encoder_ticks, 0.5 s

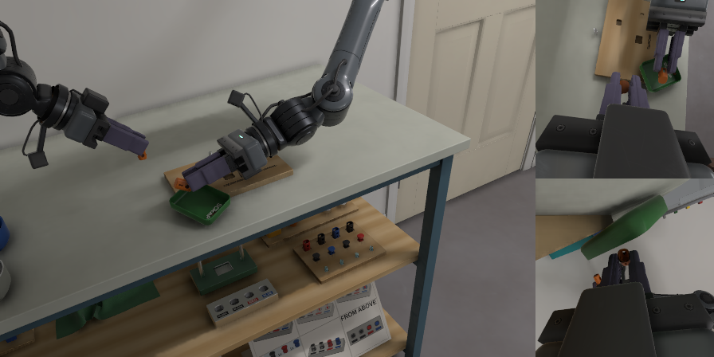R joints 27 26 -108 85 37 3 -132, 311 91 63, 48 85 -23, -84 52 18, 15. L joints 57 37 -86 77 -63 25 6, 410 110 120, -35 -63 -69, -88 48 0, 14. Torso joints 582. Base. Camera -183 527 478, 51 -66 -55, -83 -56 -9
2353,2341,821,3020,2467,2085,546,15,2696,2470,1073,2922,1332,2331,2113,14,582,0,0,2048

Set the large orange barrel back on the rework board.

2326,2419,972,3197,2227,1850,1118,0,2696,2470,1073,2923,1332,2330,2114,0,582,0,0,2048
